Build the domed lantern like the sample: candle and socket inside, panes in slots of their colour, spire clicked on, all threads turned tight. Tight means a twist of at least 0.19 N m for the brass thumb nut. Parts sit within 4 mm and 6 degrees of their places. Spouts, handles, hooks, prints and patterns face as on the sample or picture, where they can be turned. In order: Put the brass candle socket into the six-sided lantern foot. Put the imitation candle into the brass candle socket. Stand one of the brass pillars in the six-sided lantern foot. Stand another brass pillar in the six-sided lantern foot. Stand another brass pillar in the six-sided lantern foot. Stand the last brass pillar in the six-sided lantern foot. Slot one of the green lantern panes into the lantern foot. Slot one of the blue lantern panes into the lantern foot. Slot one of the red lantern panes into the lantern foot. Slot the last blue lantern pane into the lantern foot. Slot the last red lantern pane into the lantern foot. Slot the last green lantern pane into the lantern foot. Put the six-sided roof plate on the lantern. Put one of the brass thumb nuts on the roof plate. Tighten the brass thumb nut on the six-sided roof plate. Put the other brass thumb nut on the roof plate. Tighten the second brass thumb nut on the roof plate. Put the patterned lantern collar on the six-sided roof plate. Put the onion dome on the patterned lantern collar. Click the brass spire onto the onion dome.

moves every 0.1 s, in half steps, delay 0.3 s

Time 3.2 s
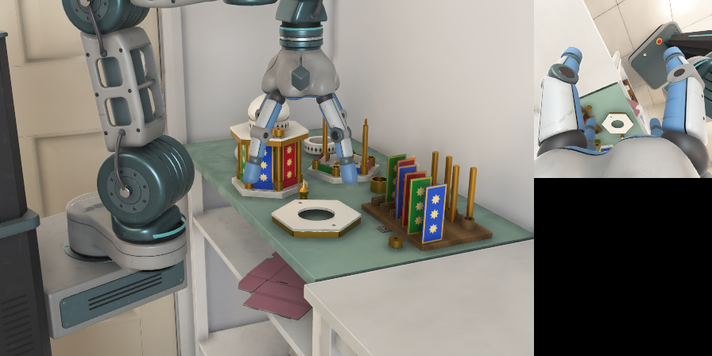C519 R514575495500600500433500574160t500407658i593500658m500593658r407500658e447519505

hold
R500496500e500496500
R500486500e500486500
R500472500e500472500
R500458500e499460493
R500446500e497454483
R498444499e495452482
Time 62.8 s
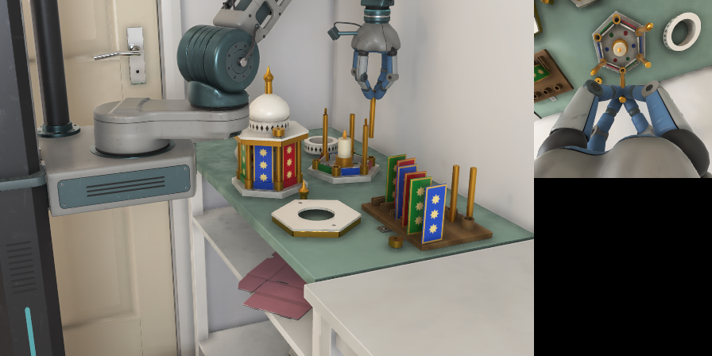C519 R564586658499600500569500573006t500488656i512500657m500513657r487500657e515508606

hold
hold
hold
hold
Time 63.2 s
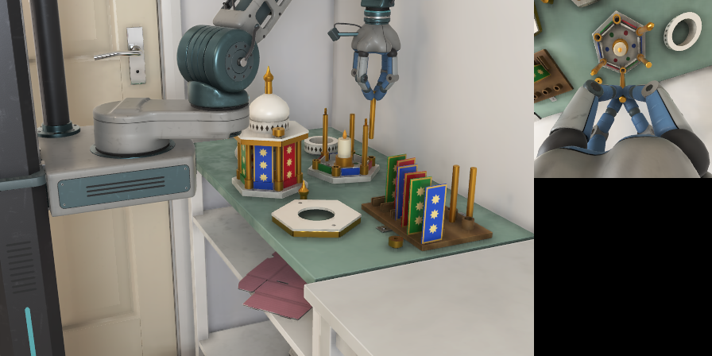C519 R564587658499600501569500573006t500488656i512500657m500513657r487500657e515508606

R500504500
R502508500
R502510500
R502510502
R500510502
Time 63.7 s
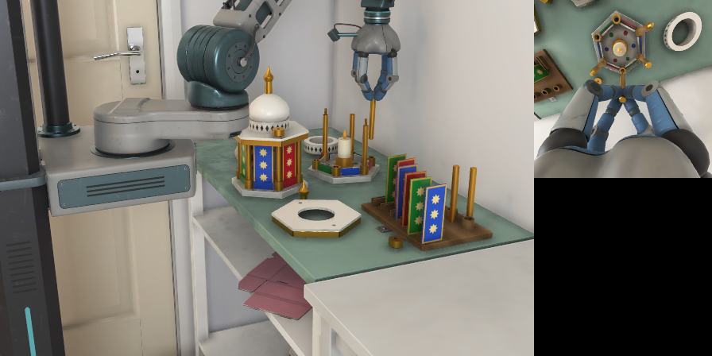C519 R564587658499600501569500573006t500488656i512500657m500513657r487500657e515508606

R500510500
R500510500
R500510500
R500512500
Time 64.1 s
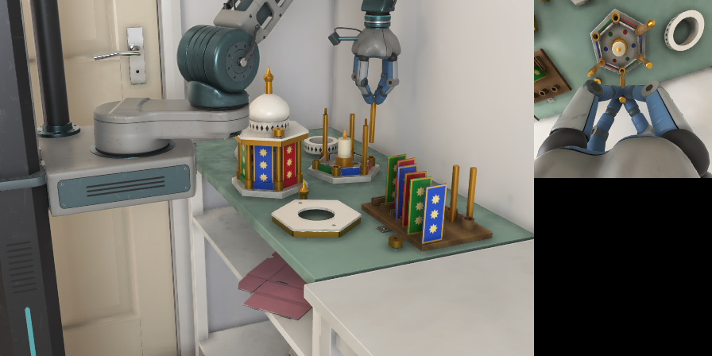C519 R564589658499600500569500573006t500488656i512500657m500513657r487500657e515509607

R500512500
R500510500t500513493i476500484r525500484
R500510500
R500510500
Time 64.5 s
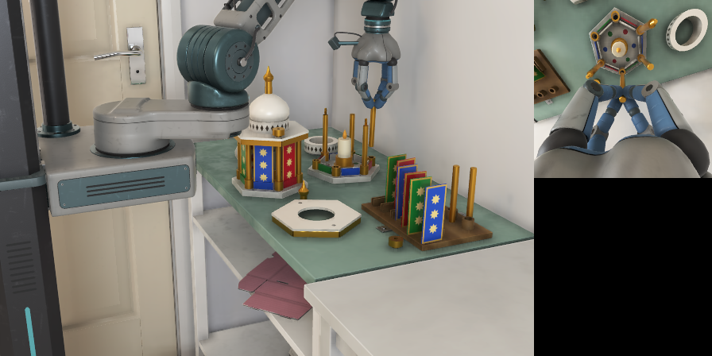C519 R564592658499600500569500573006t500488656i512500657m500513657r487500657e516510607

R500510500
R500510500
R500512500
R500512500
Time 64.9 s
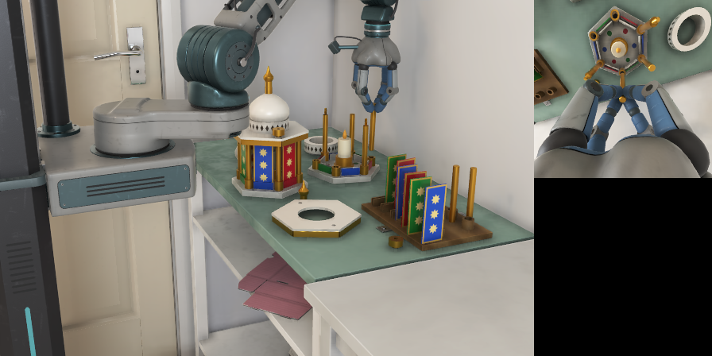C519 R564594658499600501569500573006t500487656i512500657m500513657r487500657e516510607

R500510500
R500510500
R500510498
R500510500
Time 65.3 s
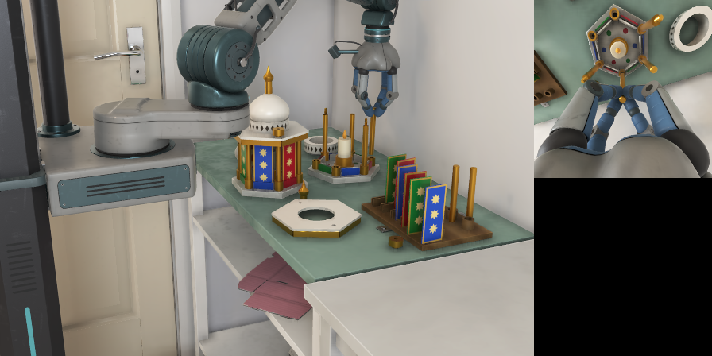C519 R564597658499600500569500573006t500487656i512500657m500513657r487500657e517511608

R500510500
R500510500
R500510500
R500510500
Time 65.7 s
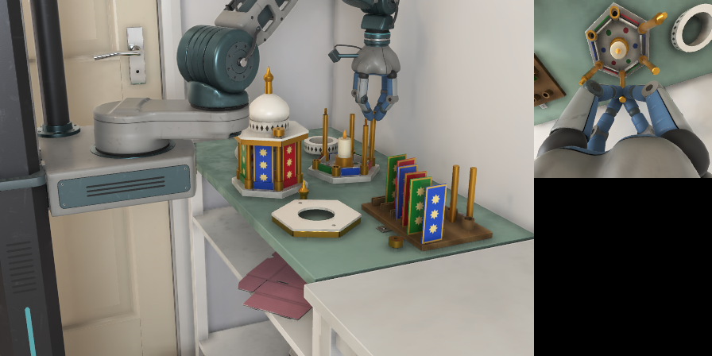C519 R564599658499600500569500573006t500487656i512500657m500513657r487500657e517512608

R498512500
R500512500
R500510500
R500508500
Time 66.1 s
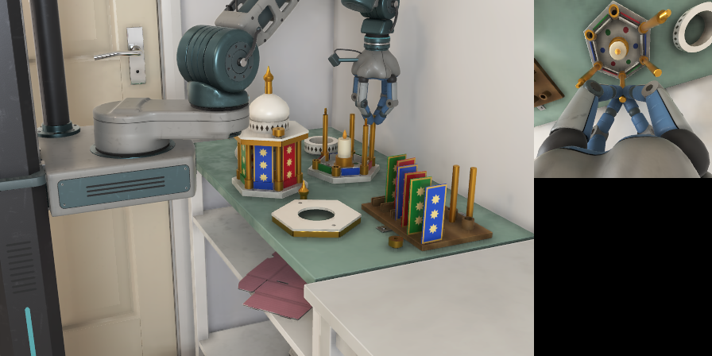C519 R564602658499600500569500573006t500487656i512500657m500513657r487500657e517513608

R498508500
hold
hold
hold
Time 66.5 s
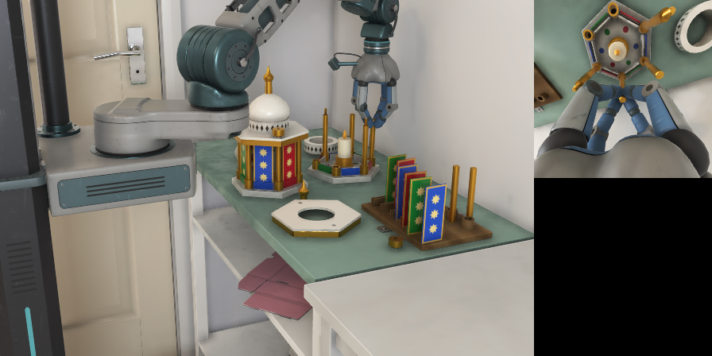C519 R564603658500600501569500573006t500487656i512500657m500513657r487500657e518513609

R500504500t500507497i487500493m500488493r513500493
R500500500500500500500t500499500i500500501m500499500r501500500
Rt500498500i502500500m500502500r498500500
Rt500496500i504500500m500504500r496500500
Rt500493500i509500499m500507499r493500499
Rt500492501i509500500m500508500r492500500
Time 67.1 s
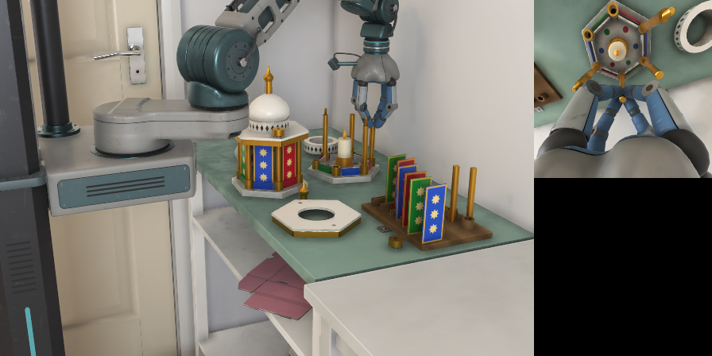C519 R564603658500600501569500573009t500486657i513500658m500514657r486500657e517513609

Rt500495500i506500500m500506500r495500500
Rt500498500
hold
hold
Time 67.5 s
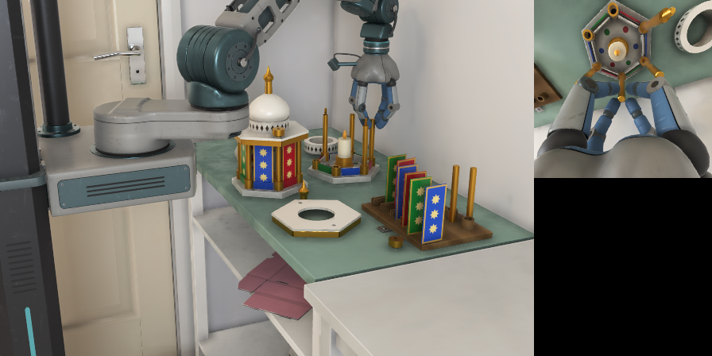C519 R564604658500600501569500573023t500479657i521500657m500521657r479500657e517513609

hold
hold
hold
hold
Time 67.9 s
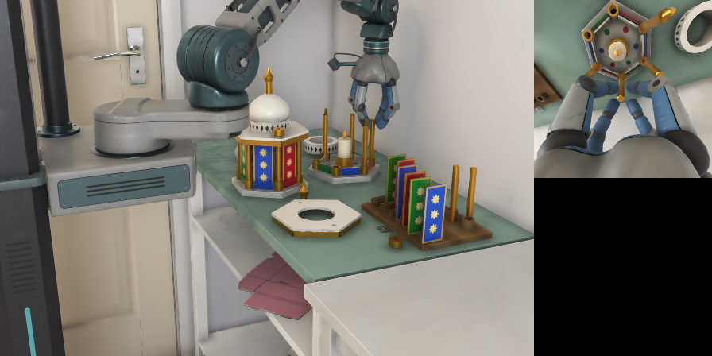C519 R564604658500600501569500573026t500478657i522500657m500523657r478500657e517513609

hold
hold
hold
hold
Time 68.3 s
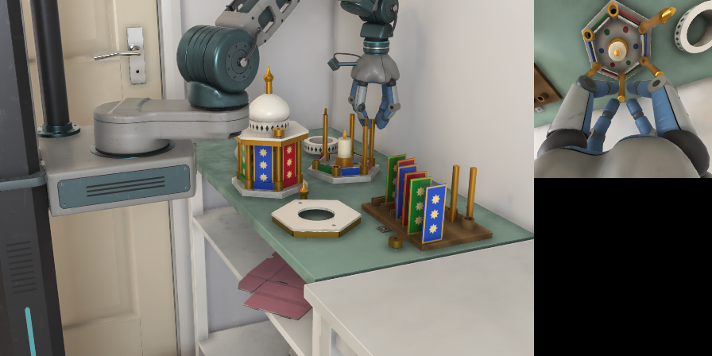C519 R564604658500600501569500573026t500478657i522500657m500523657r478500657e517513609

R500490500t500504500i496500500m500496500r504500500
R500478500
R500462498
R500452496t500503499i494500498m500495498r506500498
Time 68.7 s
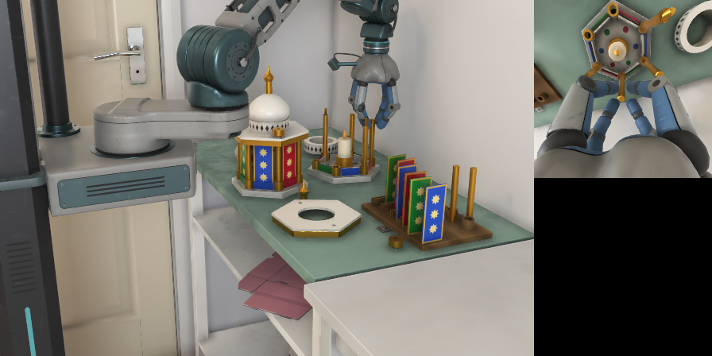C519 R564603658500600501569500573026t500478657i522500657m500523657r478500657e517513609

R506452480t500499500i499500500m500501500r501500500
R515458461500502500500t500505498i492500496m500492497r508500496
R525472434500506500500t500509496i486500493m500486493r514500493e504488452
R531484414500512500500t500512494i483500490m500482491r517500491
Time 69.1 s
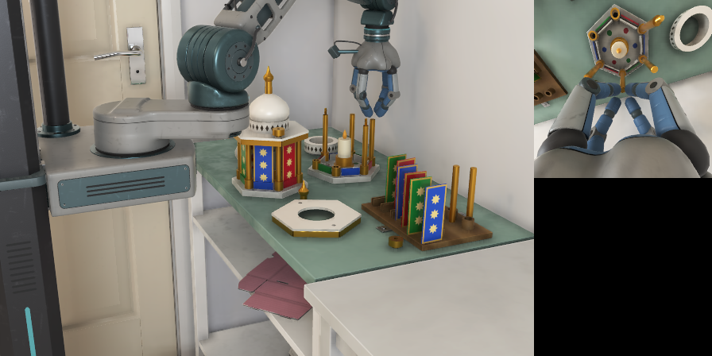C519 R564595657500600501568499573016t500482657i517500657m500518656r483500656e516510607

R534494404500516500500t500496502i507500503m500505503r493500503
R534498400500520502500m500507504
R534504398498520502500t500494503i508500504r492500504
R535508396498522500500
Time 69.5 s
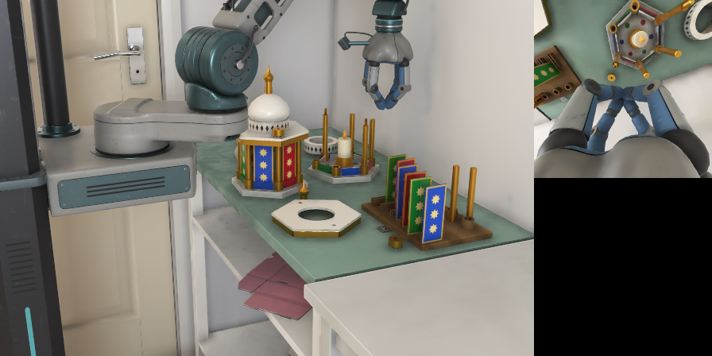C519 R570590643500600501573499569004t500488654i510500653m500511654r490500653e516507598

R532508400500522500500
R530506398500522500500
R531504396500520500500
R531502396498520500500
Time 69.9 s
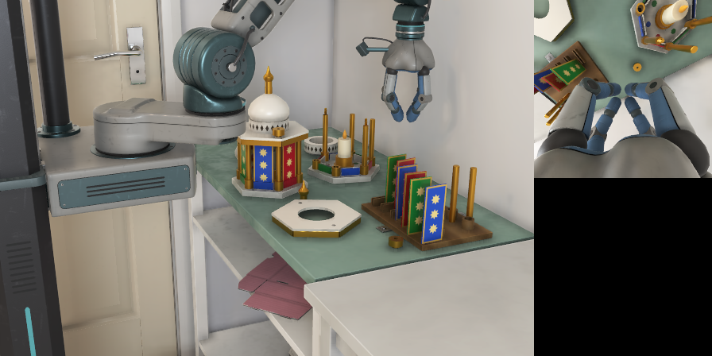C519 R577591621500600500583500556017t500482657i518500657m500518657r482500657e518505586

R528502398498520500500e506504446
R526504398500520500500
R526504400500520500500
R526504406500518500500
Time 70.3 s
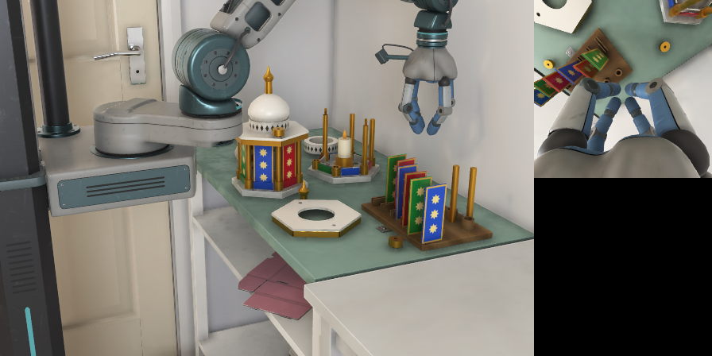C519 R583592599500600500590500543017t500482657i518500657m500518657r482500657e520504575

R522504422498512500500
R517504437498506500500
R511506459
R506508472500502498500
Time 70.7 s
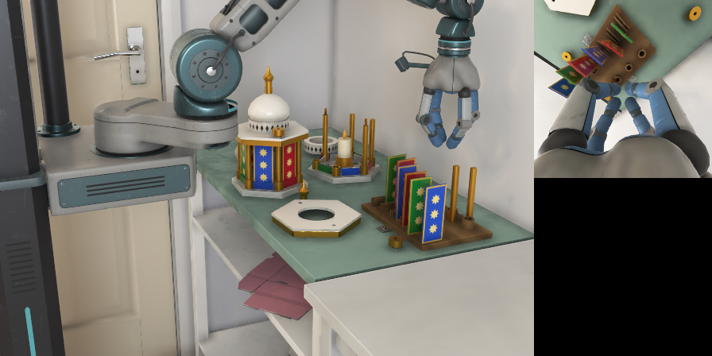C519 R589592578500600500595500531017t500482657i518500657m500518657r482500657e522505564

R503508484
R500508494
R500506502
R500504502
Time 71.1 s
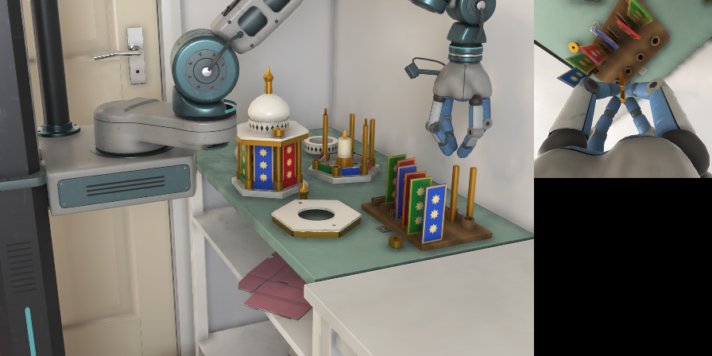C519 R591594570500600500596500529017t500482657i518500657m500518657r482500657e523506559

hold
R500502500
hold
hold
hold
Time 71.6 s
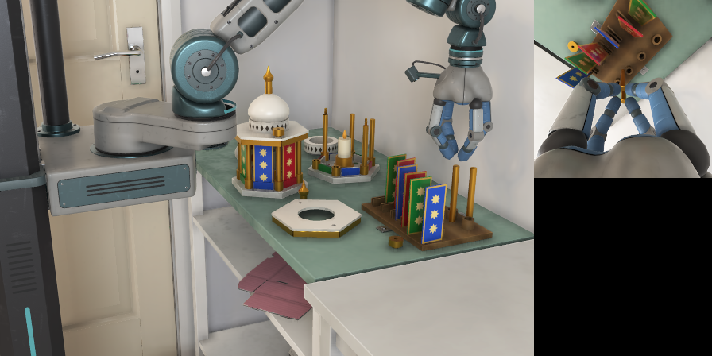C519 R591595570500600500596500529017t500482657i518500657m500518657r482500657e523507559

R500510500
R500520500
R500528498
R498532498
R500526500
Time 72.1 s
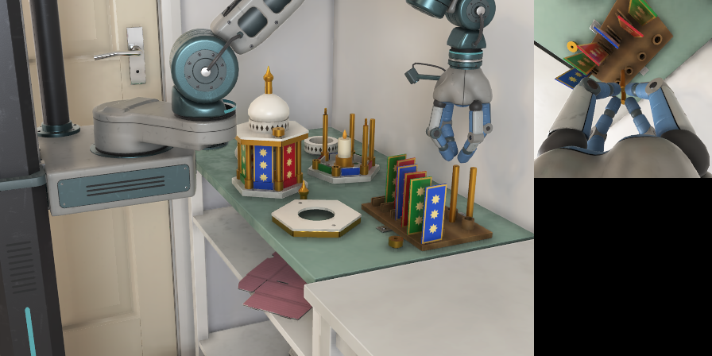C519 R591597570500600500596500529017t500482657i518500657m500518657r482500657e524507559

R500518502
R500512502
hold
R500502500
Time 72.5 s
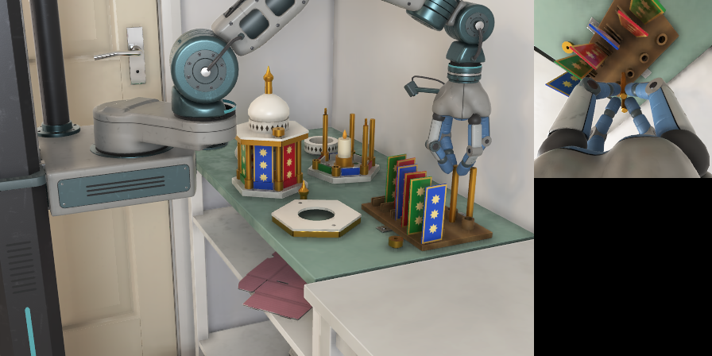C519 R591602569500600500596500529017t500482657i518500657m500518657r482500657e525509559

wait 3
Rt500504500i495500500m500495500r505500500
hold
Rt500505500i495500500m500495500r505500500
Rt500505500i495500500m500495500r505500500
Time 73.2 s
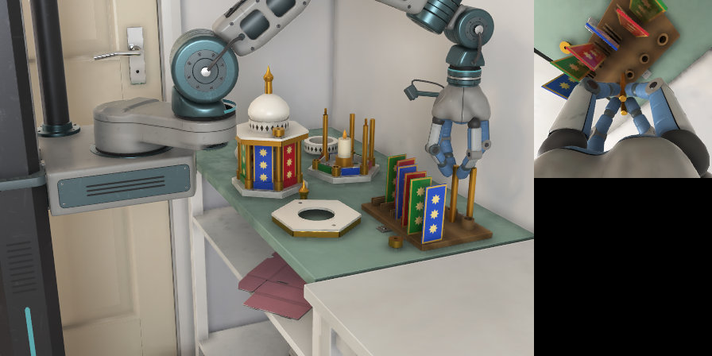C519 R591604569500600500596500529017t500482657i518500657m500518657r482500657e526509559

Rt500503498i495500497m500495497r505500497
Rt500508495i485500492m500485492r515500492
Rt500514491i477500485m500477485r523500485
Rt500515491i476500484m500475484r525500484
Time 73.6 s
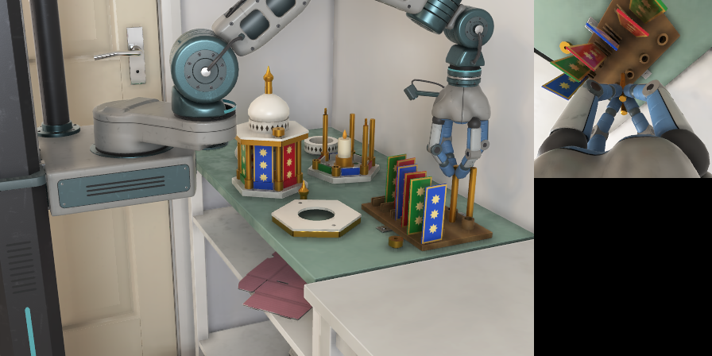C519 R591604569500600500596500529009t500486658i514500658m500514658r486500658e526509559

Rm500476484
Rr524500485
hold
hold
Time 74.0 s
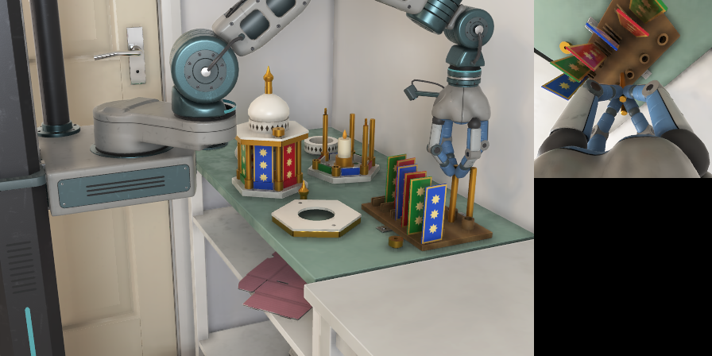C519 R591604569500600500596500529006t500487656i512500657m500512657r487500657e526509559

R500490500
R500476500
R500454500
R498436502500502500500
R495416508500508500500e478478498
R491406517500518500500
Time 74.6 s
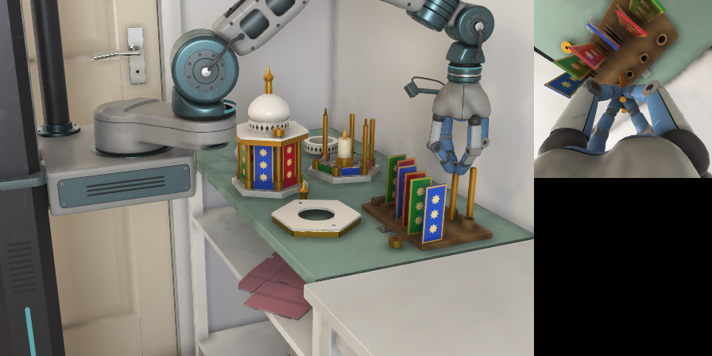C519 R591602569500600500596500529006t500487656i512500657m500512657r487500657e525509559

R481414535500528502500
R473432556500534502500
R466454569500536502500
R460468575500538500500
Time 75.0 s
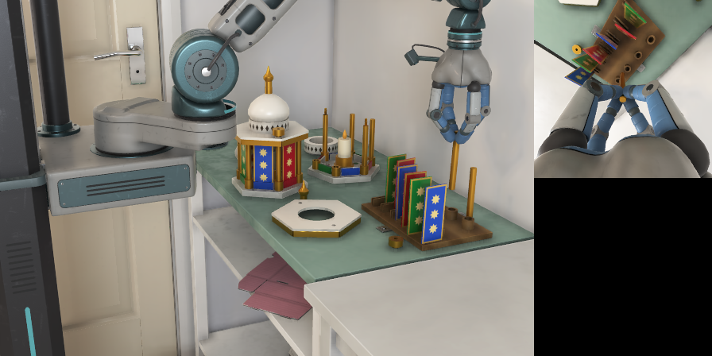C519 R590585571501600500597499522006t500487656i512500657m500512657r487500657e520503559

R455480579500538500500
R453488578500538500500
R450494576500536502500
R446498576500536502500
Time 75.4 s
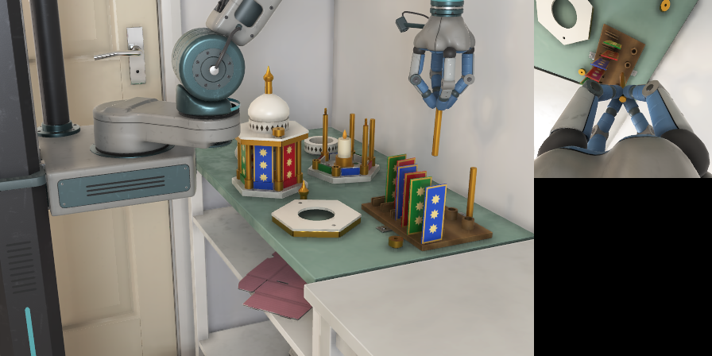C519 R583574585501600500600499496006t500487656i512500657m500512657r487500657e514498565

R444502576500538500500e472490522
R444506572500538500500
R442508570500538500500
R442512572500538500500
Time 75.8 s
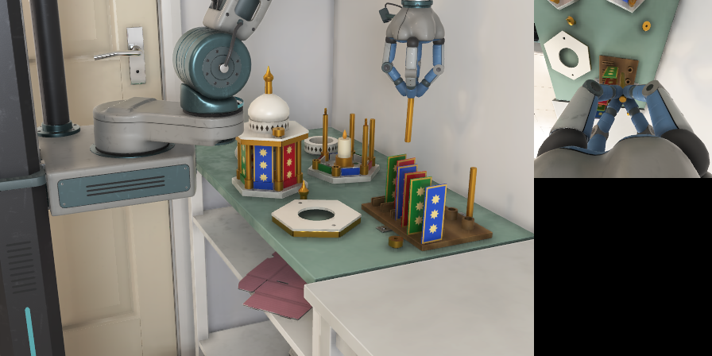C519 R573572601500600500595500469006t500487656i512500657m500512657r487500657e508494572

R442516572500538500500
R442520568502538500500
R442524568502536502500
R444526566500534500500
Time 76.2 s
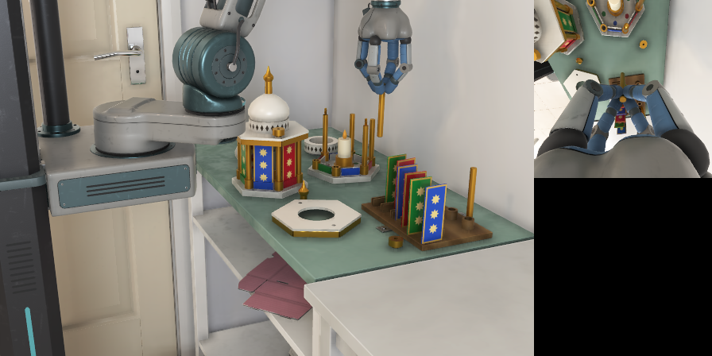C519 R560574617501600499583499444006t500487656i512500657m500512657r487500657e502492577

R449528560500528500500
R456526551500518500500
R471524534502510500500
R484520519
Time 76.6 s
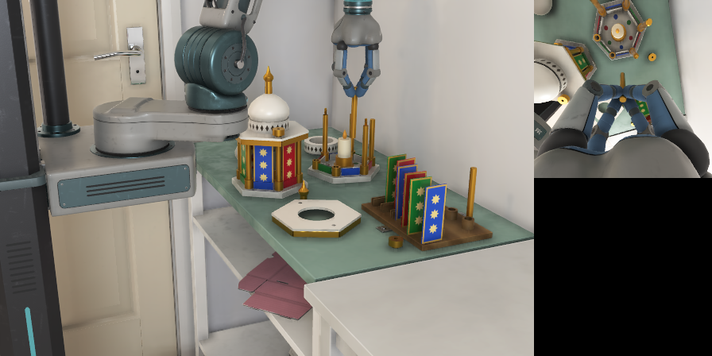C519 R548579631500600499565499424006t500487656i512500657m500512657r487500657e499491584

R494516505
R500512502
R500508500
R500504498
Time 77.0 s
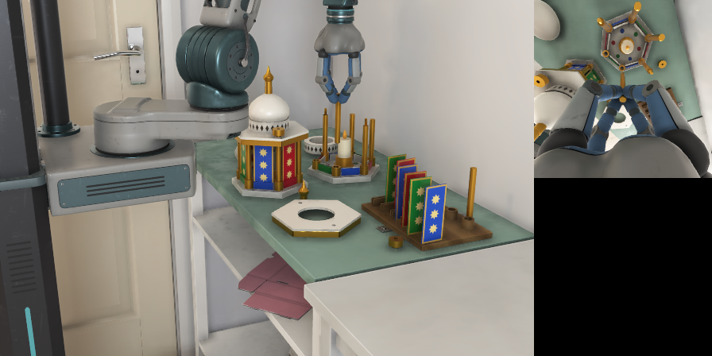C519 R541584639500600500558500418006t500487656i512500657m500512657r487500657e498491589

R500502498
hold
hold
hold
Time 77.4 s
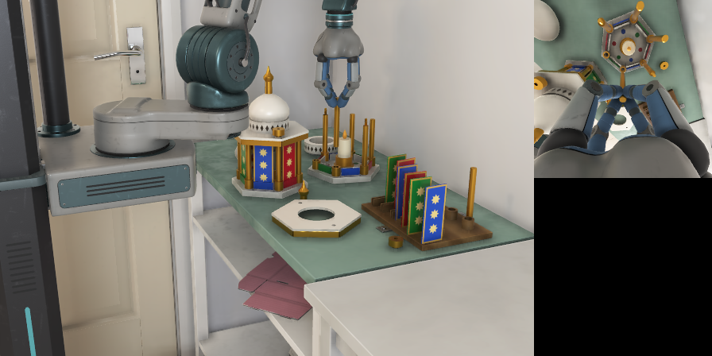C519 R541586639500600500558500418006t500487656i512500657m500512657r487500657e498491589

hold
R500502500
R500506500
R500508500
R502510500
R502510500t500513493r524500484
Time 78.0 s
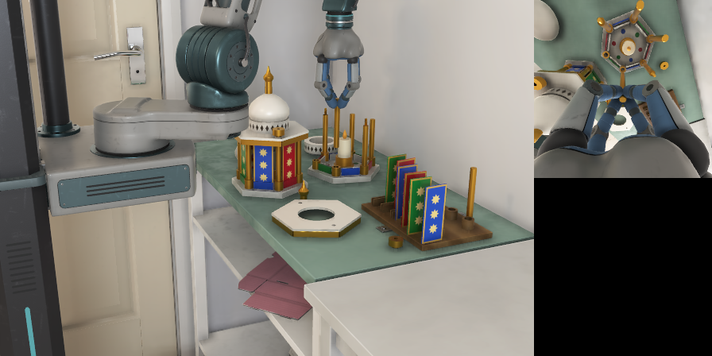C519 R541587639500600500558500418006t500487656i512500657m500512657r487500657e498491589

R500512500
R500512500
R500510500
R500510500
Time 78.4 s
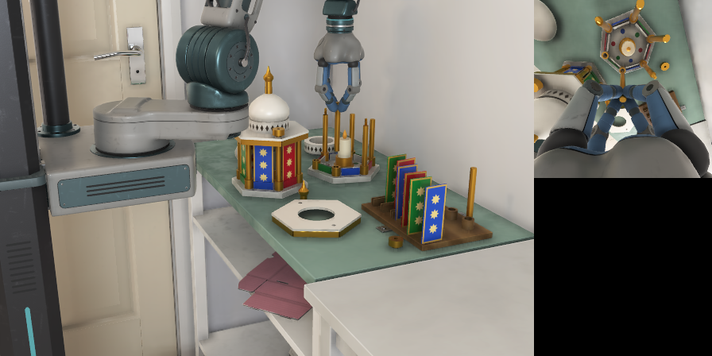C519 R541589639500600500558500418006t500487656i512500657m500512657r487500657e499492590

R500510500
R500510500
R500510500
R500512500
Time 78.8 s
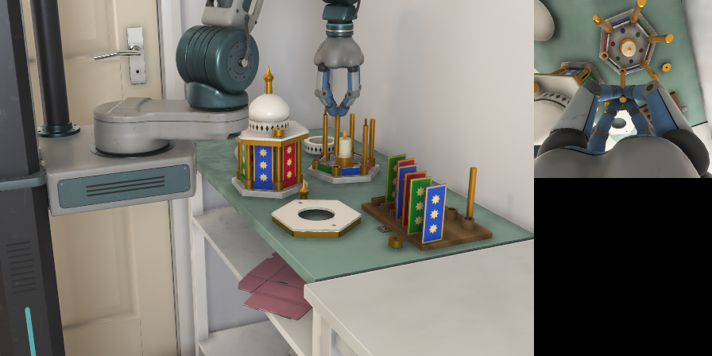C519 R541592639500600500558500418006t500487656i512500657m500512657r487500657e500492591

R500512500
R500510500
R500510500
R500510500
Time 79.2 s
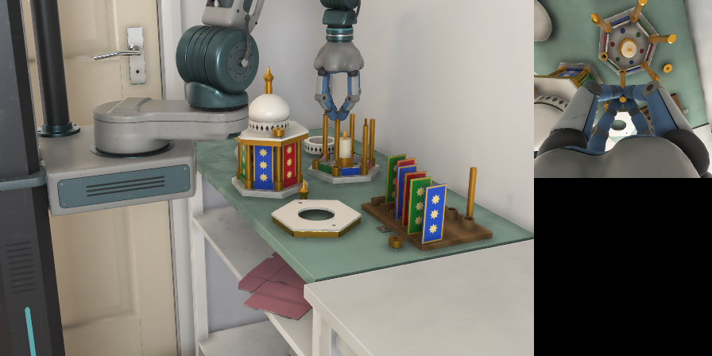C519 R541594639500600500558500418006t500487656i512500657m500512657r487500657e500493592

R500510498
R500510498
R500512500
R500512502
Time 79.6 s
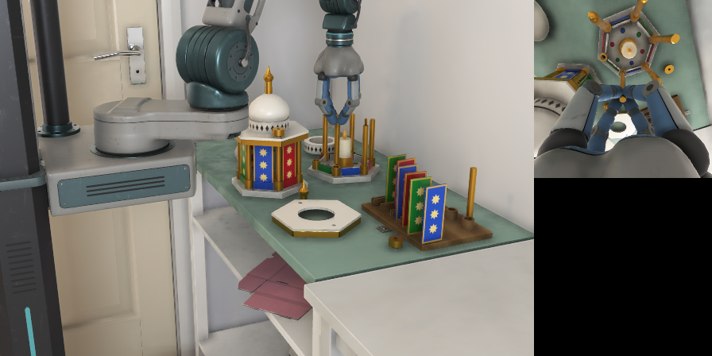C519 R541597640500600500558500418006t500487656i512500657m500512657r487500657e501494593

R500510500
R500510500
R500510500
R500510500
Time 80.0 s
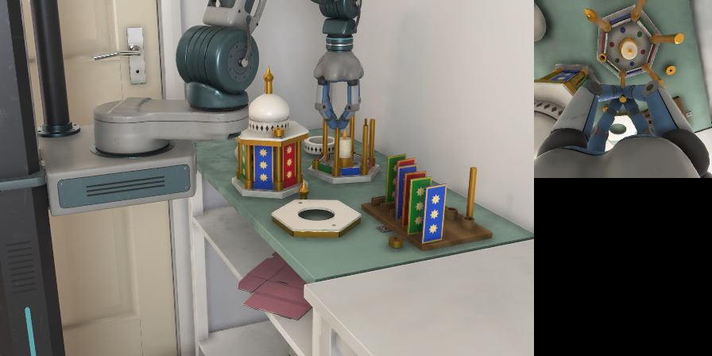C519 R541599639500600500558500418006t500487656i512500657m500512657r487500657e502494593

R500510500
R500512500
R500512500
R500510500
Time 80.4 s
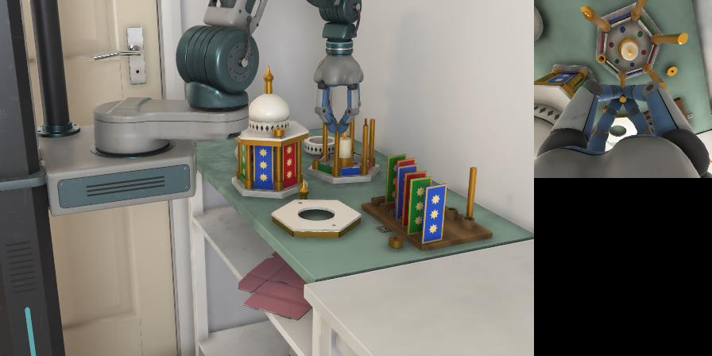C519 R542601639500600500558500418006t500487656i512500657m500512657r487500657e502495594

R500508500
R498506500
hold
R500506498
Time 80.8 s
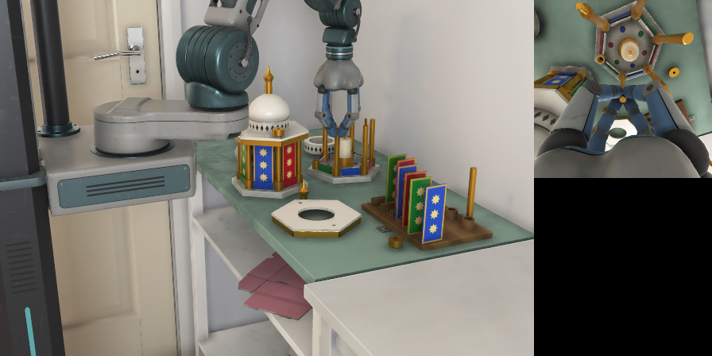C519 R542604640500600500558500418006t500487656i512500657m500512657r487500657e503496595

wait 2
R500504500t500507497i488500493m500488493r513500493
R500500500t500499500i499500500m500499500r500500501
Rt500498500i502500500m500502500r498500500
Rt500496500i504500500m500504500r496500500
Rt500493500i508500499m500508499r492500499
Rt500492501i508500500m500509500r491500500
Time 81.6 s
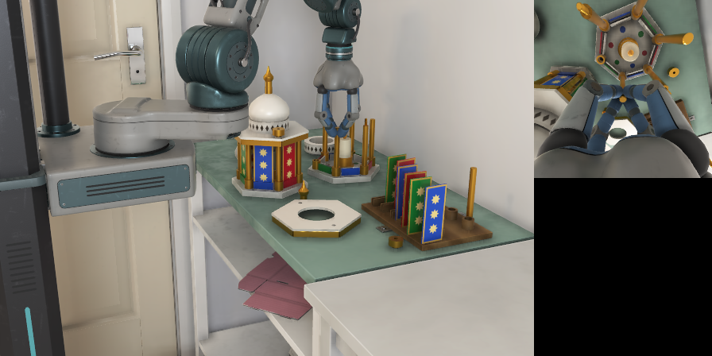C519 R541603640500600500558500418007t500486657i513500657m500513657r487500657e503496595

Rt500495500i506500500m500506500r494500500
Rt500498501
R500498500i501500500r501500500
R500488500t500505498i493500497m500493497r508500497
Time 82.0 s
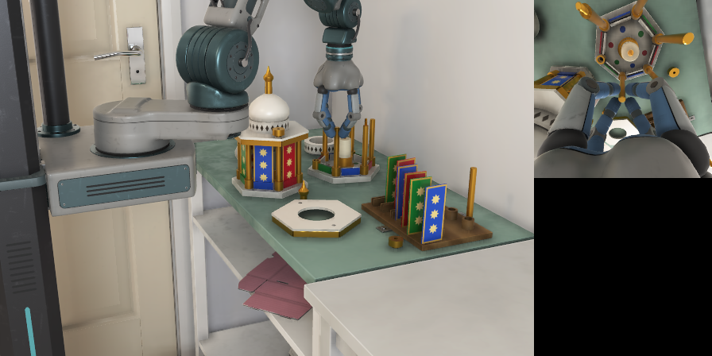C519 R542604640500600500558500418021t500479657i520500657m500520657r480500657e503496595

R500476500t500503500i497500501m500498501r503500501
R500460500t500506498i492500497m500492497r508500497e489494481
R502450494t500498501i503500501m500503501r498500501
R514448481500498500500t500505497i492500496m500492496r508500496
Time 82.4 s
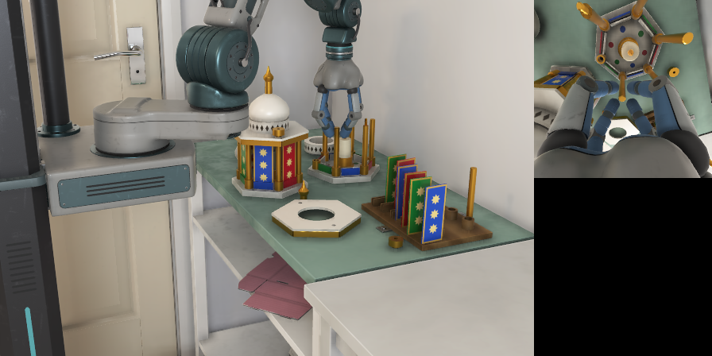C519 R541603639500600500558500418024t500478657i522500657m500521657r479500657e503495595

R527458466500492500500t500498501i503500502m500503502r496500502
R545474445500482500500r497500502
R556488426500474502500
R563498417500468502500
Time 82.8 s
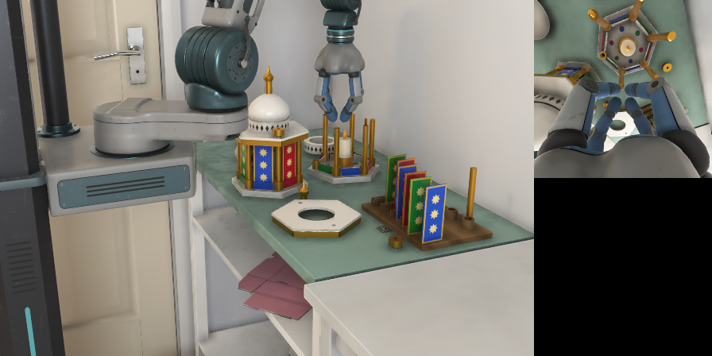C519 R543593638501600500558500419017t500481656i518500656m500518656r483500656e500493590

R565504415500464500500
R565508413498464500500
R565508413498464500500
R565508415500464500500
